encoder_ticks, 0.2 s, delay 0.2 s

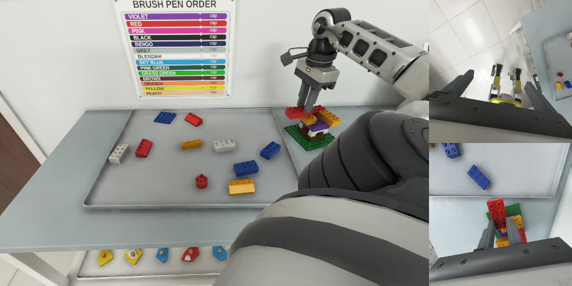R joints 107 113 -94 86 -97 101 -79, 200 -652 133, 0 0 -100, 78 -63 0, 25. L joints 152 31 -121 93 -40 97 -130, 374 153 388, 0 0 -100, 0 -100 0, 110. Torso joints 344. Base. Head -53 41. Camera 91 -68 446, 46 -61 -65, -80 -60 0
3265,3330,980,3025,940,3201,1155,25,3783,2402,672,3102,1598,3150,567,110,344,0,0,2048,1443,2510

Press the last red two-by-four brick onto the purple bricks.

3229,3388,1011,2949,927,3184,967,13,3783,2402,672,3101,1598,3150,567,110,344,0,0,2048,1444,2510
